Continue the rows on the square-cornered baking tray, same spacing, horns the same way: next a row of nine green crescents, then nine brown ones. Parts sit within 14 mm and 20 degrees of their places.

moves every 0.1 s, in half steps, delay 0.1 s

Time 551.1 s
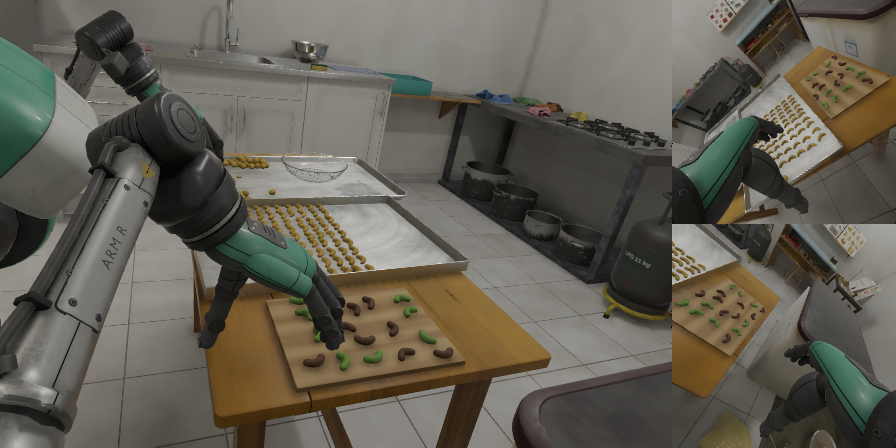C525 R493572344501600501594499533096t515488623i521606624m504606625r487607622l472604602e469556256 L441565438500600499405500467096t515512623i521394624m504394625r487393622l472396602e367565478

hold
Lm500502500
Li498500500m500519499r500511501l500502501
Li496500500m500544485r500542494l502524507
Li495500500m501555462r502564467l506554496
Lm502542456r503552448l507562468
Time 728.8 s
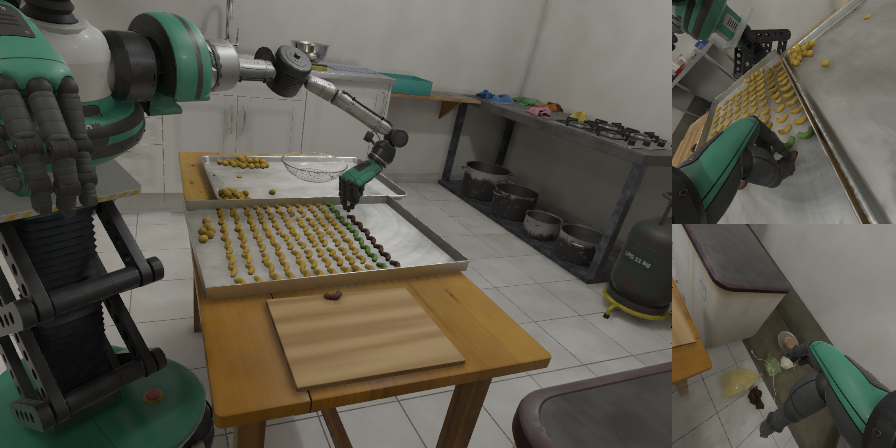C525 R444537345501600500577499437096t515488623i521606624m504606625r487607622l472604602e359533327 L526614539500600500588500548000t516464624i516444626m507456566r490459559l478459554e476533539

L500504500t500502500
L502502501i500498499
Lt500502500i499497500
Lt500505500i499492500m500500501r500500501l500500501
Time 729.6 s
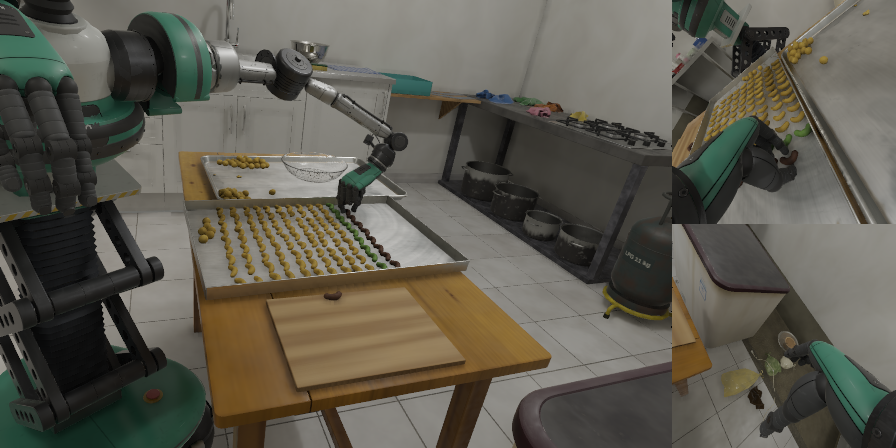C525 R444537345501600500577499437096t515488623i521606624m504606625r487607622l472604602e359533327 L526616539500600500588500548009t516471625i515437626m507456568r490459561l478460556e476534538

L500462500m500500502r500500502l501500501
L498444482500492500500m499500502l501500501
L496442452500480500500l500500501
L495456424500470500500
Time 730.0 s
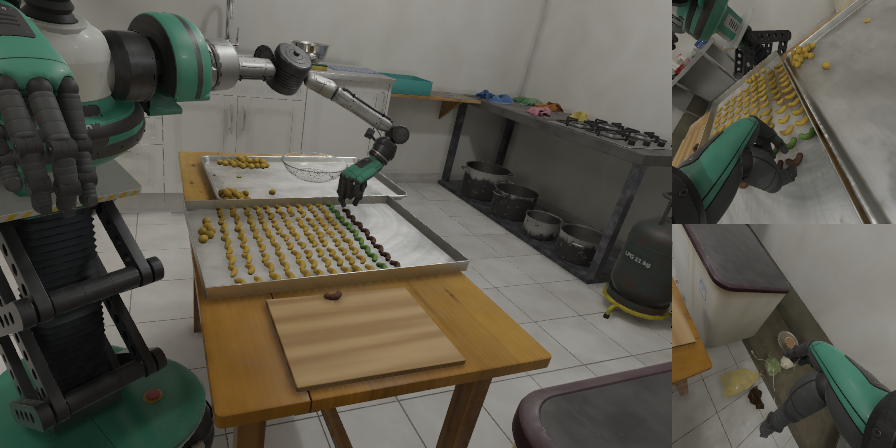C525 R444537345501600500577499437096t515488623i521606624m504606625r487607622l472604602e359533327 L526610538501600500587499550011t516472624i515434626m507457573r490460565l479461559e475530540

L495476407498462499500
L493494400498458499500
L493500400498458499500
L493500400498458499500
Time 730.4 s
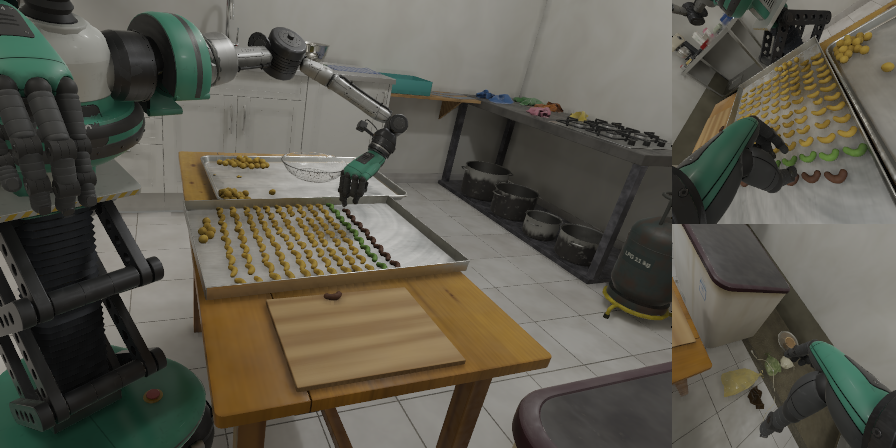C525 R444537345501600500577499437096t515488623i521606624m504606625r487607622l472604602e359533327 L525604521500600501572499569011t515472625i515434626m506457574r490460566l478461559e471522542

L493500398498458499500
L492500395499458497500
L494500396499458497500
L493498398499458497500
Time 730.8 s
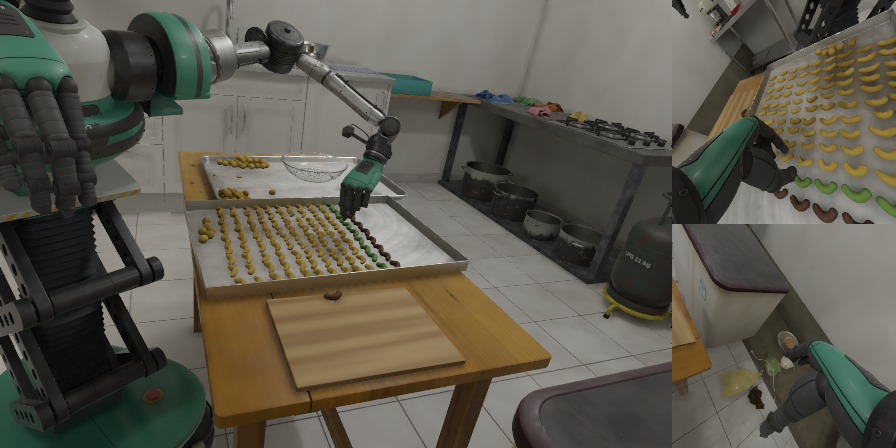C525 R444537345501600500577499437096t515488623i521606624m504606625r487607622l472604602e359533327 L524604503499600501553500585011t515472625i515434626m506457574r490460566l478461559e469519543

L493500398498458499500
L493500398497456497500
L493500398497456497500
L493498398499458497500
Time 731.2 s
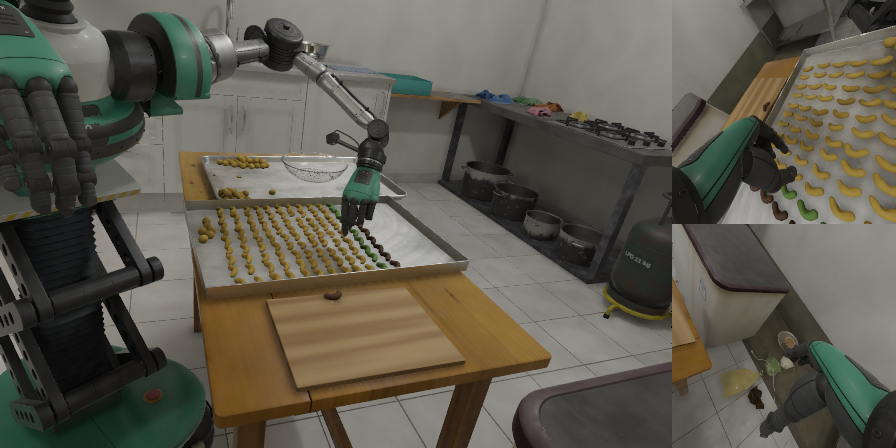C525 R444537345501600500577499437096t515488623i521606624m504606625r487607622l472604602e359533327 L522604480499600501522499598011t515472625i515434626m506457574r490460566l478461559e469518543

L492500397498458499500
L494500396499458497500
L494500396499458497500
L492498395497458497500
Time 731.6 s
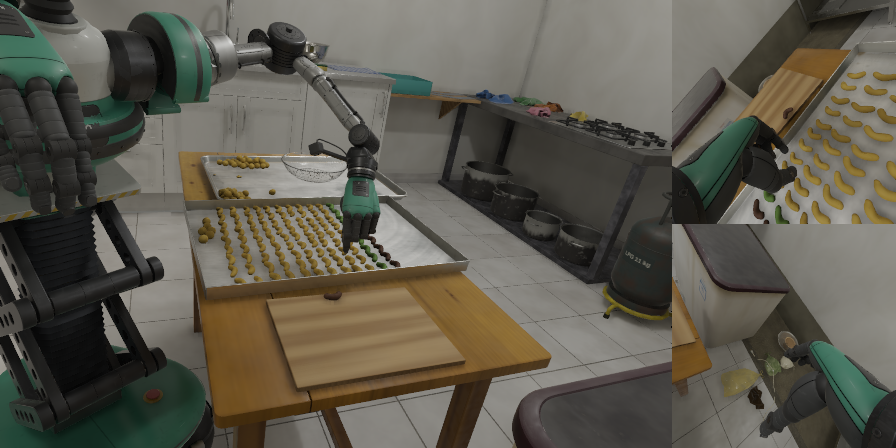C525 R444537345501600500577499437096t515488623i521606624m504606625r487607622l472604602e359533327 L520604460499600501493499600011t515472625i515434626m506457574r490460566l478461559e472521541

L492498397496458499500
L495500407497462497500
L498504421499468497500e518604472
L500508441499476497500e512590472
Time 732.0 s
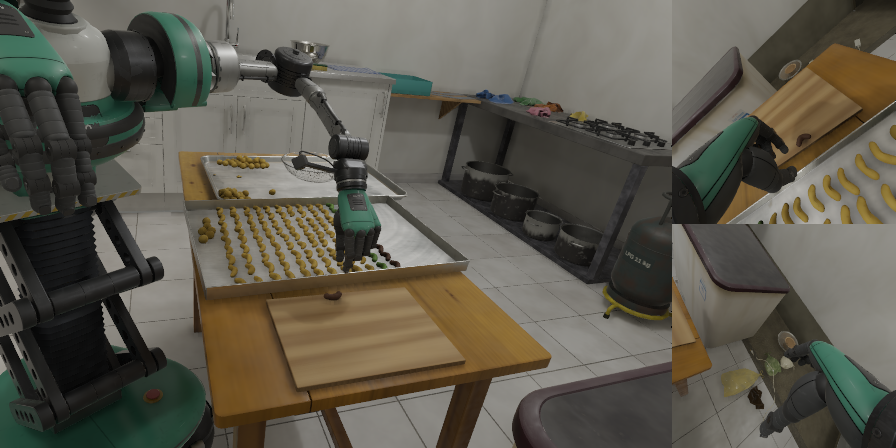C525 R444537345501600500577499437096t515488623i521606624m504606625r487607622l472604602e359533327 L519604440499600500466499594011t515472625i515434626m506457574r490460566l478461559e478535537

L499514461
L499512478
L499508491
L501504498
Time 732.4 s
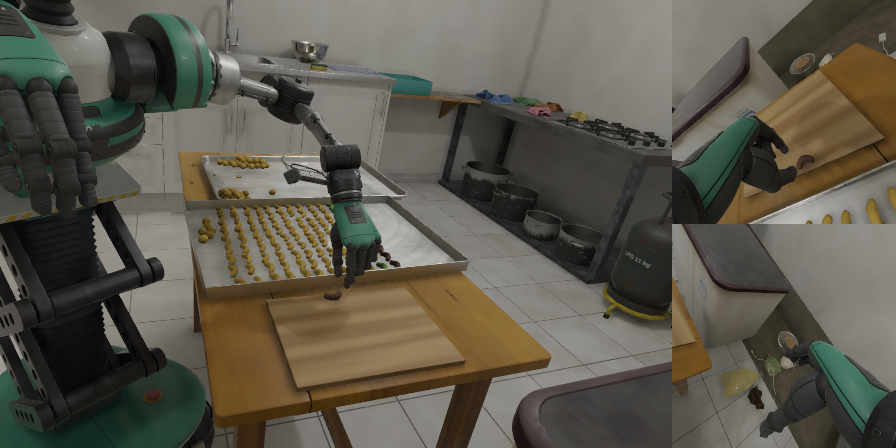C525 R444537345501600500577499437096t515488623i521606624m504606625r487607622l472604602e359533327 L519606432500600500457500590011t515472625i515434626m506457574r490460566l478461559e479549532

hold
hold
hold
L489516496
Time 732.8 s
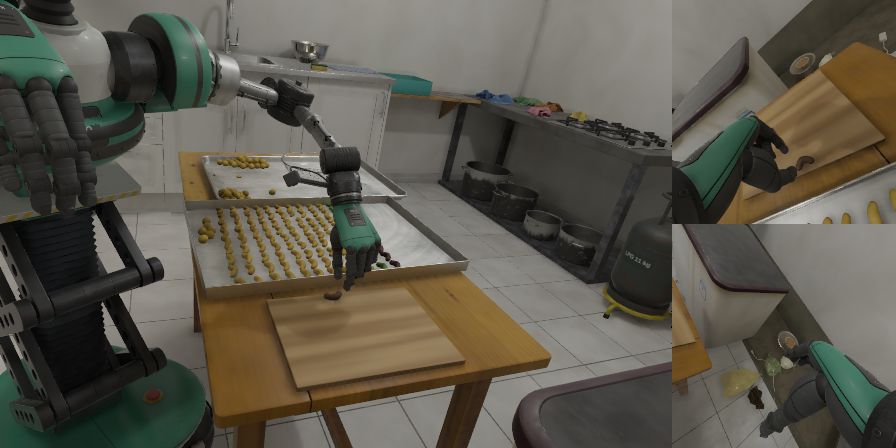C525 R444537345501600500577499437096t515488623i521606624m504606625r487607622l472604602e359533327 L519607431500600500457500590011t515472625i515434626m506457574r490460566l478461559e480549532

L479530493
L481536493
L492530497t499497500i500505500
L498522499t499494500i500507500
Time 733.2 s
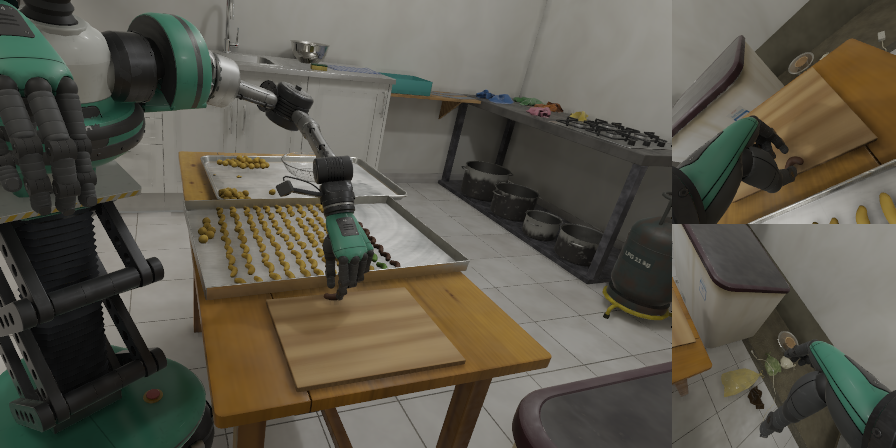C525 R444537345501600500577499437096t515488623i521606624m504606625r487607622l472604602e359533327 L516612430500600500457500590011t515472625i515434626m506457574r490460566l478461559e479552531

L500516500i501507500
Lt500495500i501508500
L499510502t500495500i501508500
Lt500495500i501509499
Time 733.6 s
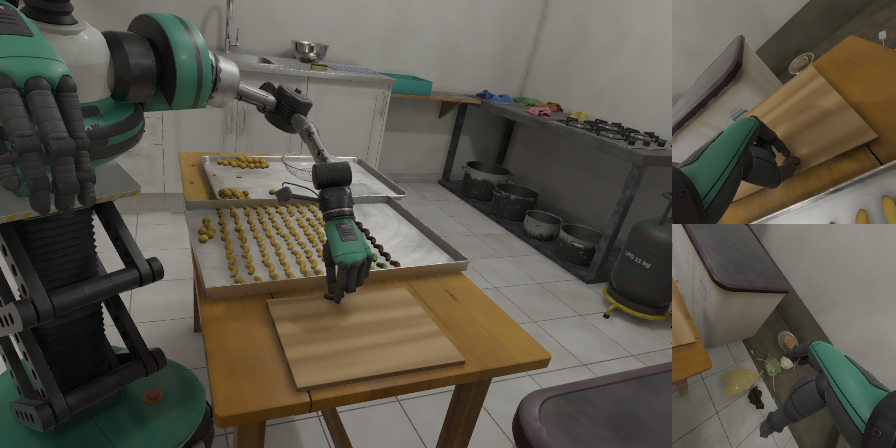C525 R444537345501600500577499437096t515488623i521606624m504606625r487607622l472604602e359533327 L516614430501600499457501590002t515466625i516441627m506457574r490460566l478461559e479553531

Lt501496499i501507498
Lt501494498i501508497m501500497r500500498l501500498
Lr500500497
L499508504t501493498m500500497l501499497
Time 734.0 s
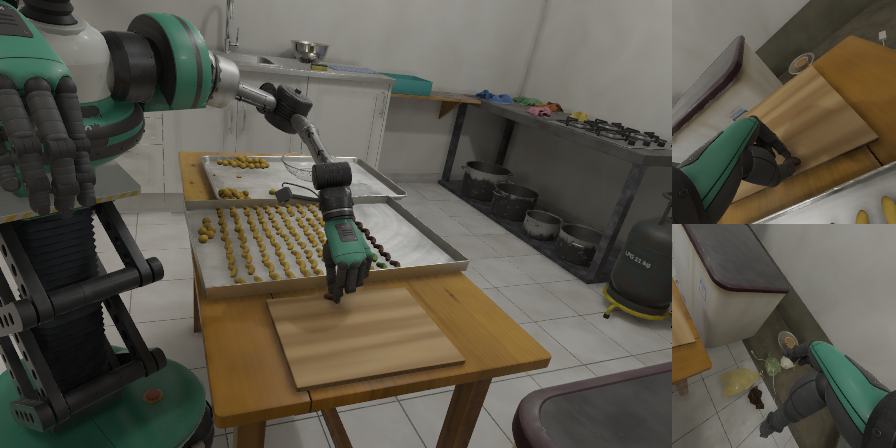C525 R444537345501600500577499437096t515488623i521606624m504606625r487607622l472604602e359533327 L516614429501600499457501590000t515465625i516443627m506457574r490460565l478461559e479554531

L498504506m500500497r500500497
L498494506m500500497r500500497l500500498
L499482504t501495498m500500497l500500498
L500472500
